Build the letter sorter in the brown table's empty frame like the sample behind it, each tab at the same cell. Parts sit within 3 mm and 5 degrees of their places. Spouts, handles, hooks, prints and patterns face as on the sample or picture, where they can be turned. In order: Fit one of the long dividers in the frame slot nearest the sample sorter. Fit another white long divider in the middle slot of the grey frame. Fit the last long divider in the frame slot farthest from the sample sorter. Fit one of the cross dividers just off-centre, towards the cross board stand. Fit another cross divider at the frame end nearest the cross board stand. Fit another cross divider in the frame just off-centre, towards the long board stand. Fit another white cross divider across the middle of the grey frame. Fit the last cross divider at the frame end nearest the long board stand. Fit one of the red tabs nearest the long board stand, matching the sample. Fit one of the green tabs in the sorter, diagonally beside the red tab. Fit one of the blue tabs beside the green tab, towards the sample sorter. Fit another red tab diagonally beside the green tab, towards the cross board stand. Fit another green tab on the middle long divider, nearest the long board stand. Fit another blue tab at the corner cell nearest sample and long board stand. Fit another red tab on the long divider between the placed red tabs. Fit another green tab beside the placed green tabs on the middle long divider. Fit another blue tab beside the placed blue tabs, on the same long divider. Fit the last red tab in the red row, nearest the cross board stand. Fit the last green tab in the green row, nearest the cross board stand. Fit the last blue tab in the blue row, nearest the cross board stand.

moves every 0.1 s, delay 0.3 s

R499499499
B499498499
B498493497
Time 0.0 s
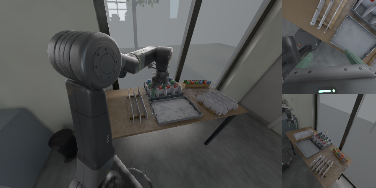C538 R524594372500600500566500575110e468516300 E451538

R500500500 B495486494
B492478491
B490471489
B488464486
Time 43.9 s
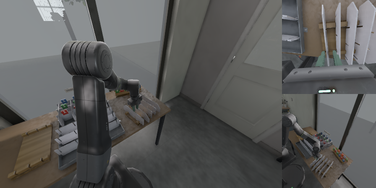C538 R484645382500600500569500572025e459523319 E451538

R507521517
R503525507501501500500
R501522501
R500517499
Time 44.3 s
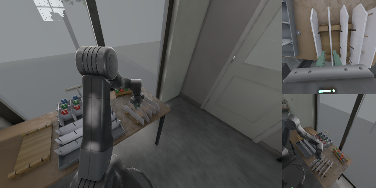C538 R488650391500600500569500572025e461528326 E451538

R499509499
R499503499
hold
R500499499500500500475
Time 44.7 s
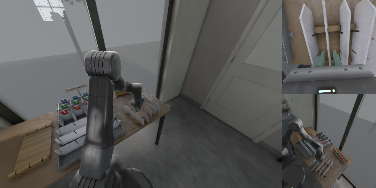C538 R489659392500600500570500572025e463533333 E451538

hold
hold
hold
hold
hold
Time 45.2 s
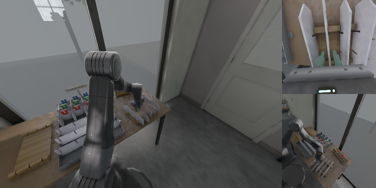C538 R489659392500600500570500572021e463533333 E451538

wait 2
R500492499
R500484499
R500475499
R499468499
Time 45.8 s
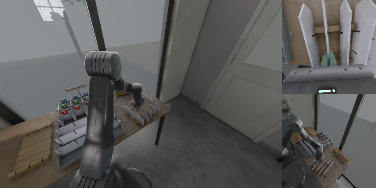C538 R489659392500600500570500572004e463533333 E451538

R499458499
R496453497
R482461490500501500500
R467474483499503500500
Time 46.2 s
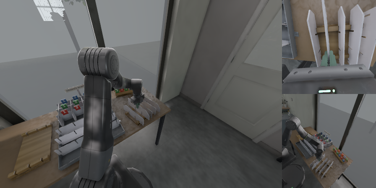C538 R489647392500600501570500572004e462529327 E451538

R457487479499504500500
R454495477499504500500
R453498476500504500500
R453498476500504500500
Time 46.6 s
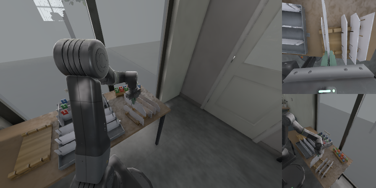C538 R479632387500600500572500570004e457522316 E451538

R453497476499504500500
R452497476499504500500
R452498476500504500500
R453498476500504500500
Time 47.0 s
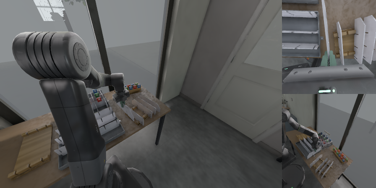C538 R459632377501600499576499565004e449517306 E451538

R453498476499504501500
R454499477499503501500
R460505479499503500500
R468511484499503500500
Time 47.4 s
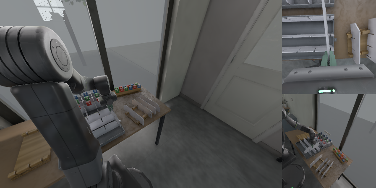C538 R438631367502600499580499560004e444514297 E451538

R481513491
R493511497
R500506499
R501502500
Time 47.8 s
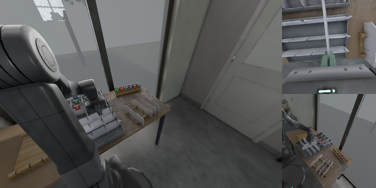C538 R422634359502600498582500557004e439514293 E451538

hold
hold
R500499499
hold
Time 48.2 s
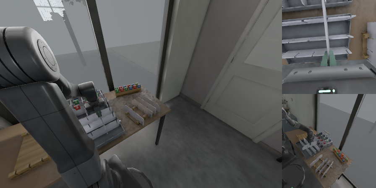C538 R422637359501600498582500557004e437515295 E451538

hold
R501500499
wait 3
R500505500501500500500
R500512500
R500517500
R500519500
R500519500
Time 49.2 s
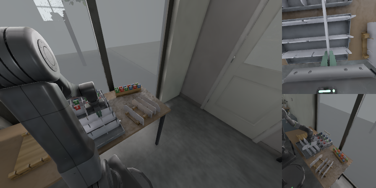C538 R422637359502600498582500557004e437515296 E451538

R500519499
R500516499
R500512499
R500509499
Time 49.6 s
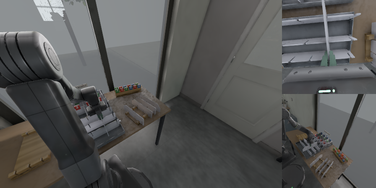C538 R422646359502600498582500557004e434517301 E451538

R500509499
R500506500
R499503501
R500503501
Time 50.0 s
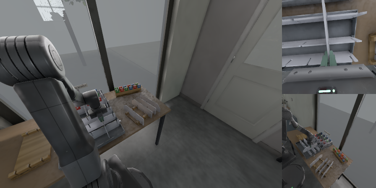C538 R422652359501600498582500557004e432519306 E451538

R500505499501500501500
R501511498502500502500
R501515497502501501500
R501515498
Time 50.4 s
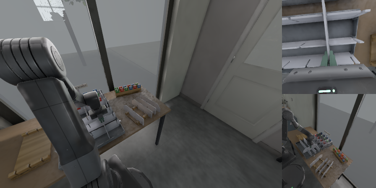C538 R422654360502600498582500557004e431520308 E451538

R501511499501500500500
R501505499
hold
hold
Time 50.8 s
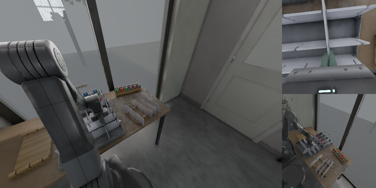C538 R422660359500600500583500556004e429522311 E451538

R500501499500500501521
hold
hold
hold
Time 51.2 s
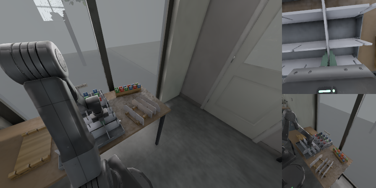C538 R422661359500600501583500556004e428523312 E451538

hold
hold
hold
R500494499
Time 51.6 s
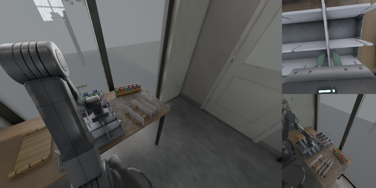C538 R422662359499600500583500556025e428523313 E451538

R500487499
R501474500
R502462500
R513463506500499500500
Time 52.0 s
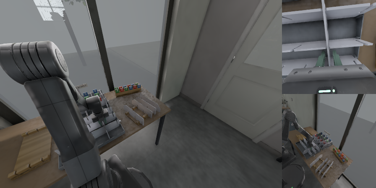C538 R422661359499600500583500556025e429523312 E451538

R529474515500498499500
R540487522500497499500
R544496524500496500500
R545500525500497500500
